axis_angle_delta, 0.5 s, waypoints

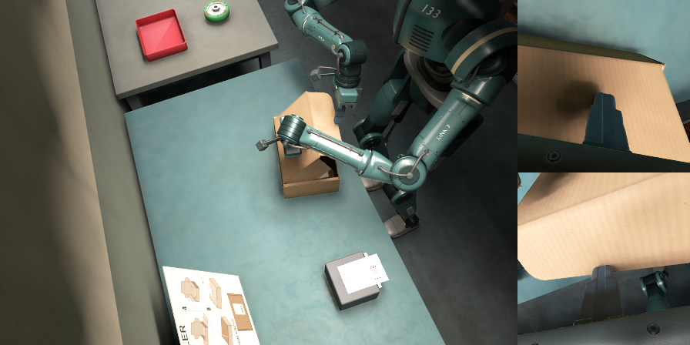R 353 82 203, 25 25 -94, -23 -93 -30, 0. L 499 70 151, -9 -41 -91, -21 -88 42, 0. Base. Camera 712 774 1290, -7 -49 -87, -94 31 -10

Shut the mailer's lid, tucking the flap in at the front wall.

right position: 0.8 -0.2 -7.3; rotation: 0.11 -0.02 0.99 1.4
left position: -1.3 0.3 -1.5; rotation: 0.01 0.17 0.98 1.4; gripper: 0.0
base: 0.0 0.0 0.0
